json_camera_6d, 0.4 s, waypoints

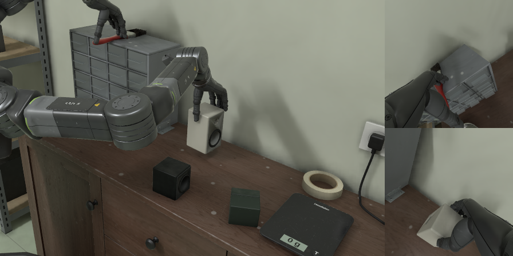R 40 -46 1210, -6 89 46, 61 -33 72, 74, tips 17 6 125, 21 95 126, 4 94 125, -13 93 122, -28 93 108. L -266 -295 1279, -6 89 46, -61 33 -72, 96, tips 15 12 123, 21 -106 124, 4 -106 125, -13 -107 122, -28 -104 102. Camera 664, 6 -89 -46
{"right": {"position": [0.040, -0.046, 1.210], "rotation": [-0.791, -0.319, 0.523, 0.610, -0.331, 0.720], "gripper": 0.074, "thumb": [0.017, 0.006, 0.125], "index": [0.021, 0.095, 0.126], "middle": [0.004, 0.094, 0.125], "ring": [-0.013, 0.093, 0.122], "little": [-0.028, 0.093, 0.108]}, "left": {"position": [-0.266, -0.295, 1.279], "rotation": [0.792, 0.320, -0.520, -0.608, 0.330, -0.722], "gripper": 0.096, "thumb": [0.015, 0.012, 0.123], "index": [0.021, -0.106, 0.124], "middle": [0.004, -0.106, 0.125], "ring": [-0.013, -0.107, 0.122], "little": [-0.028, -0.104, 0.102]}}

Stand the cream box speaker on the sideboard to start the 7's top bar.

{"right": {"position": [-0.002, -0.035, 1.247], "rotation": [-0.791, -0.320, 0.522, 0.609, -0.330, 0.721], "gripper": 0.059, "thumb": [0.015, 0.056, 0.112], "index": [0.021, 0.070, 0.126], "middle": [0.005, 0.077, 0.124], "ring": [-0.012, 0.086, 0.121], "little": [-0.027, 0.090, 0.109]}, "left": {"position": [-0.265, -0.295, 1.279], "rotation": [0.792, 0.319, -0.521, -0.608, 0.331, -0.722], "gripper": 0.096, "thumb": [0.015, 0.012, 0.123], "index": [0.021, -0.106, 0.124], "middle": [0.004, -0.106, 0.125], "ring": [-0.013, -0.107, 0.122], "little": [-0.028, -0.104, 0.102]}}
